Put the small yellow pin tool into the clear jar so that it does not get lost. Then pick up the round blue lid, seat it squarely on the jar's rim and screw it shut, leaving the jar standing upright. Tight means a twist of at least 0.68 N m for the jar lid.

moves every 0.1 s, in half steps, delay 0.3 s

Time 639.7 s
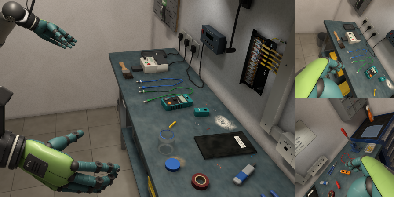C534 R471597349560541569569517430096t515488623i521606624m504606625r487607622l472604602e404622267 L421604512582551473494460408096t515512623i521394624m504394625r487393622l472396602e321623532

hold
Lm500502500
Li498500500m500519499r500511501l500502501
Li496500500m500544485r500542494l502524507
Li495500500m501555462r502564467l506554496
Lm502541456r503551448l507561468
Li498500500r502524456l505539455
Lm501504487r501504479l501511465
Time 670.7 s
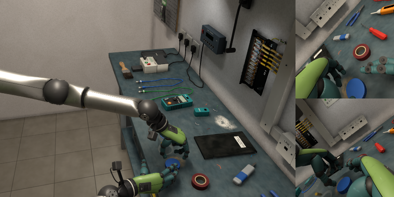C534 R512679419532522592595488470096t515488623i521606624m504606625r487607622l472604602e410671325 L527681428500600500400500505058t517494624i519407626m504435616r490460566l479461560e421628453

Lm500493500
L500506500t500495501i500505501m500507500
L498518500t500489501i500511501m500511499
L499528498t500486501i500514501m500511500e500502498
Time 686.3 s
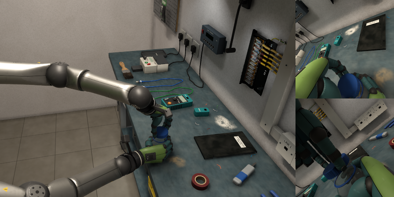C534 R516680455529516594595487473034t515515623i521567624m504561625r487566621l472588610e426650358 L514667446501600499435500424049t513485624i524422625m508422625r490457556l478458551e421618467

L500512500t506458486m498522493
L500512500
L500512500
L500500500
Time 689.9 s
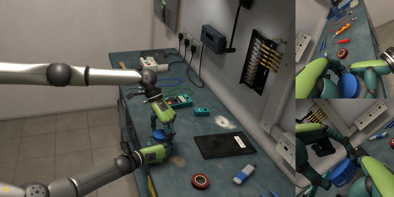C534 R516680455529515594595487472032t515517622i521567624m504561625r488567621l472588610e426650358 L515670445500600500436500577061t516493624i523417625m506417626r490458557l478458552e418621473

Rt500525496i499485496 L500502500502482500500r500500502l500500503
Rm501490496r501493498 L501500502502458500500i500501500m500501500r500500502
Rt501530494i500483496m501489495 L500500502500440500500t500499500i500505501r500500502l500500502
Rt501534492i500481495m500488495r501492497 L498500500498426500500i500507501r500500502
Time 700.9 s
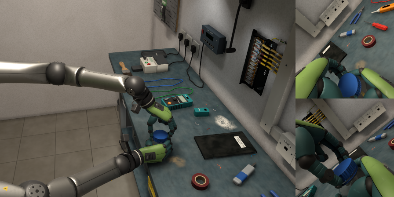C534 R516680455532515594594486470028t515517623i521564623m504557623r488562619l473587610e425650359 L514670445499600500401499515048t522486624i523421625m505423625r490457556l478459551e413626484

L500500500502512500500t488457485
L500500502502512499500
L500502502500512498500t486457485i500524495
L500502502500512500500
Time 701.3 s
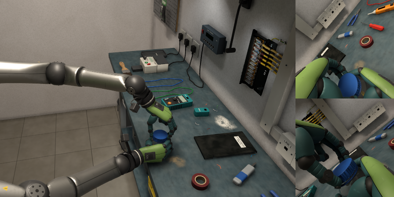C534 R516680455532515593594486470028t515518623i520564623m504557623r488562619l473588610e425650359 L514670445499600500402499519049t522486624i523421625m505423625r490457556l478459551e413626484

L500500502500512500500
L500500502500512498500
R500500500500500500500 L500500500500500500500
Rt500532492i500487497m500496499r501496499l499502499
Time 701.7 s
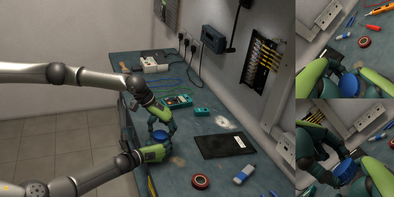C534 R516680455532515593594486470028t515518623i520564623m505557623r488562619l473588610e425650359 L514670445499600500403499524049t521486624i524421626m505423625r490457556l478459551e413626484

hold
Lt489458485i499523495m501521493
hold
R500500500500500500500
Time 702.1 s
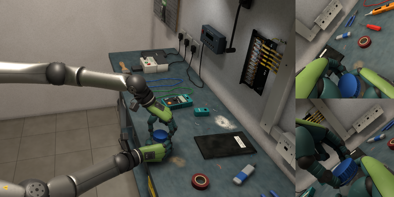C534 R517680455535515592593486467028t515518623i521564623m504557624r488561619l473588609e424650360 L514670445499600500403499523049t518485624i524421626m505422625r490457556l478459551e413626484

hold
hold
Rt499532492i499486496m500495498r500498500
Rt499530493i499487497
Rt499515498i500494499m500498499r500499500l500501500
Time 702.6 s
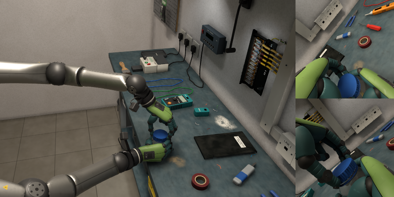C534 R517679456537515591592485465027t515518623i521564623m504557624r488561619l473588609e424651361 L514670445499600500403499523049t516486624i525422625m506422625r490457556l478459551e413626484

Rt501500500i501500500m500501500r500500499l500501500
Rt500499500i500501500r500501500
Rt499499500i500501500m500502500r500502500l500502499
Rt498500500i500501500m500502500r500502500l500502499 Lt499458487i497520496
Rt498500500i500502500m500503500r500503500l500504499 Lt506460488
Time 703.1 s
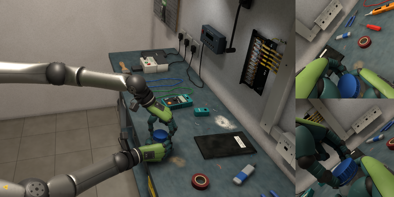C534 R517679456537515592593486465031t517516623i522566624m504558624r488561619l473589609e424651361 L514670445499600500403499523049t512486624i525423625m507421625r490457556l478459551e413626484

Rt498495500i500511501m500515501r500515501l500508497 Lt512461489m498525492
Rt498488501i499520501m500526501r500520502l499513495 Lt514460489
Rt498481500i499524501m500523502r500524501l500510496 Lt516460489i496519495
Rt499478498i500520500m500522501r500520501l499508496
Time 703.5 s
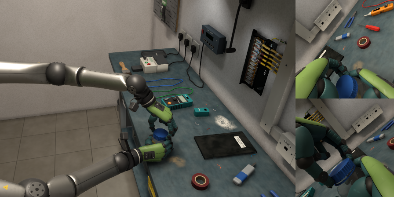C534 R517680456536515592593486466042t516510623i521571624m504563624r488568620l473591609e424651361 L514670445499600500403499525046t500484622i526425625m508420626r490457556l478459551e413626484

Ri500515500m500521500r500517500l499506497 Lt515459488
Rt501494499m500519499r500514500 Lt514458487i495520495m498524492
Rt501501501i500507499
Rr499506500
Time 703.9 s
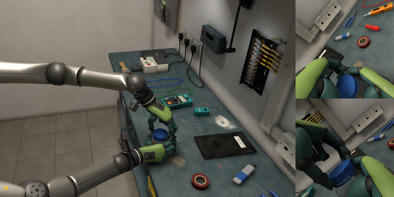C534 R517680455535515592593486467095t514486622i521599625m504594626r488595622l472602603e424650360 L514670445499600500403499525048t507485623i526424625m508420625r490457556l478459551e413626484

Rr499504500 Lt509457486m498522493
Rt500502500
Rr500501500
Rt500501500
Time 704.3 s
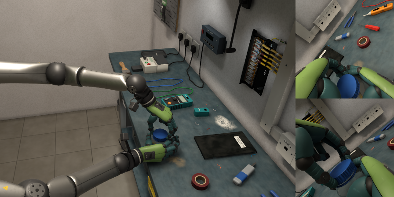C534 R517680455535515592593486467096t515487623i521604625m504606625r487606621l472604602e424650360 L514670445499600500403499525049t513486624i524423625m507422625r490457556l478459551e413626484

Rt500499500
hold
hold
hold
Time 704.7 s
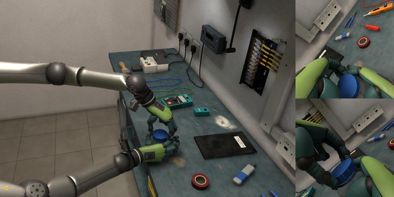C534 R517680455535515592593486467096t515488623i521604625m504606625r487607621l472604602e424650360 L514670445499600500403499525049t516486624i523423625m506422625r490457556l478459551e413626484

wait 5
R499500496500498500500 Lt503464491i498518496m500516495
R496500493500494500500 Lt501486498i499507499m500506499
R493500486 Lt500501500i500499500m500499500
R493500480 Lt500501500i500499500
R489498470 Lt500501500i500498500m500498500
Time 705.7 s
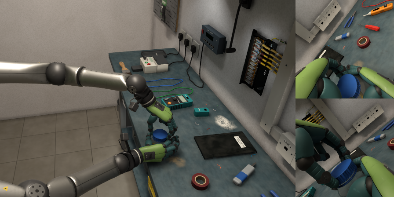C534 R516679455534515593594486468096t515488623i521604625m504606625r487607621l472604602e424651360 L514670445499600500403499525049t516487624i524423625m506422625r490457556l478459551e413626484

R485498461 Lt500501500i500498500m500498500
R479498451 Lt500504500i500495500m500495500r500500501l500500501
R475496444e500510418 Lt499509500i500490500m500490500r500501502l500501503
R474492440 Lt499511500i500486500m500486500r500502506
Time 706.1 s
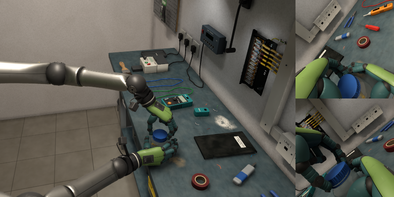C534 R514679450533515593594486469096t515488623i521604625m504606625r487607621l472604602e425653352 L514670445499600500403499525055t516490624i524420625m506420625r490457556l478459551e413626484

R476488440 Li500490500r500501504l501502505
R477478445 Lm500495500l501500504
R479472451 Lt500501500r501502503l500500503
R485474461 L500496500r501502504l500500502
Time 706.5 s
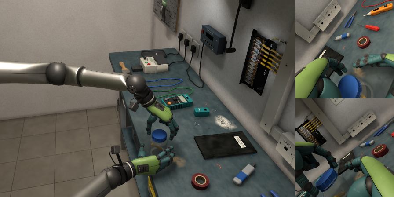C534 R509678437533515593594486469096t515488623i521604625m504606625r487607621l472604602e425655335 L514670445499600500403499525076t515499624i524408626m506408625r490459560l478460554e413626484

R490480473 L500488500r500501503l500500502
R495488486 L500476500r500499502l501501502
L498466500
L492450500500500494500
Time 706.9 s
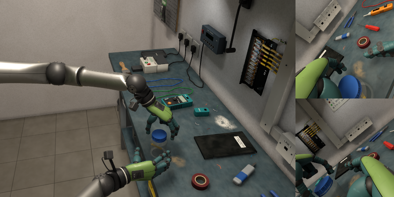C534 R505673427533515593594486469096t515488623i521604625m504606625r487607621l472604602e424654320 L514669445499600500403499525081t515501624i524406625m506405625r491461564l478460558e413626484

L483438502500500484500
L472442503500500475500
L465454501499500471500
L461462500500500469500
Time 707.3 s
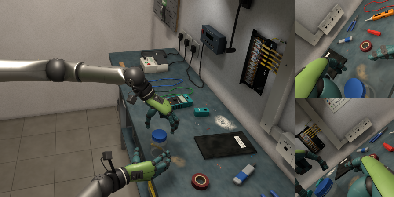C534 R505672426532515593594486470096t515488623i521604625m504606625r487607621l472604602e424653318 L513659445505600500403505525081t515501624i524406625m506405625r490460566l479461559e411623489

L461464500500500467500
L460466502500500467500e454512550
L463468501499500471500
L471474501498500477500
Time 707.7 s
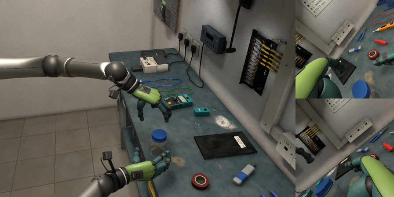C534 R505672426532515593594486470096t515488623i521604625m504606625r487607621l472604602e424653318 L506649445528596500407527525081t515501624i524406625m506405625r490460566l479461559e402626502

L480482499499500481500
L490492500
hold
L500500500500500500500
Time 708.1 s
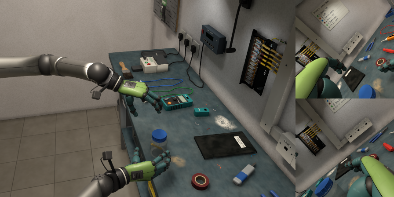C534 R505672426532515593594486470096t515488623i521604625m504606625r487607621l472604602e424653318 L500643445546589500414545524081t515501624i524406625m506405625r490460566l479461559e394629508

hold
hold
hold
hold
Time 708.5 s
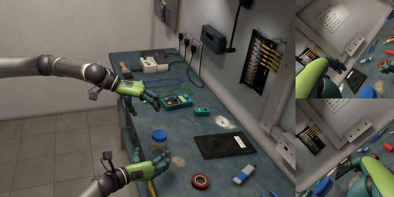C534 R505672426532515593594486470096t515488623i521604625m504606625r487607621l472604602e424653318 L499643445547588500415546525081t515501624i524406625m506405625r490460566l479461559e394629509

hold
hold
hold
hold
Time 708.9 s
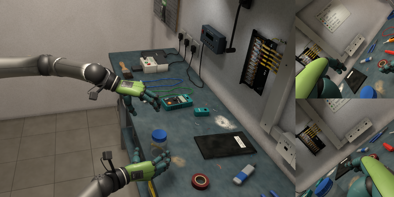C534 R505672426532515593594486470096t515488623i521604625m504606625r487607621l472604602e424653318 L499643445547588500414546525081t515501624i524406625m506405625r490460566l479461559e394629509

hold
hold
hold
hold
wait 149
done
